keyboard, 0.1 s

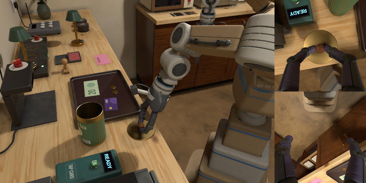R 284 450 918, 0 100 0, -44 0 -90, 126, tips 0 -74 146, 0 74 147. L 14 512 524, -37 93 -6, -17 -1 99, 16, tips 0 17 145, 0 -16 146. Camera 622, 0 58 81, 100 0 0

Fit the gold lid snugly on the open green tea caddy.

L> a17 r15 w5 e1 x15 thumb 0 -3 -2 index 0 4 -3
